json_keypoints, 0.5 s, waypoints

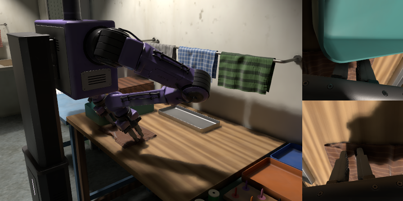R 258 -88 26, 49 0 -87, -87 0 -49, 20. L 265 126 27, 48 -1 -88, 88 -1 48, 20. Base. Camera -330 -939 536, 58 75 -32, 79 -62 -1
{"right": {"points": [200.1, -87.1, 130.8, 275.8, -87.6, 35.6, 240.8, -87.4, 16.2]}, "left": {"points": [207.3, 127.0, 131.8, 282.5, 126.2, 36.2, 247.6, 126.6, 17.1]}, "base": [0.0, 0.0, 0.000]}

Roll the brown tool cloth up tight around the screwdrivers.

{"right": {"points": [208.1, -86.9, 157.9, 260.6, -87.1, 47.8, 219.0, -86.9, 36.5]}, "left": {"points": [214.6, 125.5, 162.2, 257.7, 124.7, 48.2, 215.7, 125.0, 40.3]}, "base": [-0.1, 0.0, 0.000]}
